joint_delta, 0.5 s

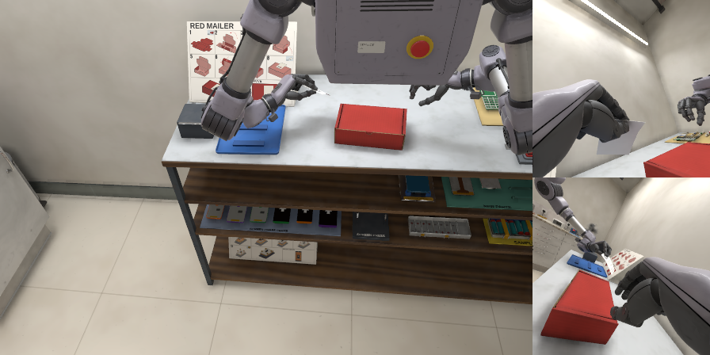R joints -13 20 110 87 -74 -68, 342 -143 140, 3 56 -83, 32 78 54, 21, tips 15 29 124, 22 65 126, 5 65 125, -11 40 66, -27 38 60. L joints -17 28 85 147 -65 -98, 350 192 162, 35 -87 -34, -50 13 -86, 0, tips 15 -41 124, 21 -50 125, 5 -54 125, -12 -43 56, -28 -40 51. Torso joints 638. Base. Camera -856 71 987, 68 18 -71, 16 -98 -9

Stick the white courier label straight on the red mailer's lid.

R554356402507502455499t500500500i500500500m500499500r500500500l500501500 L413360651357628525500t504481492i499513493m500506497r500500500l500500500 B500500500
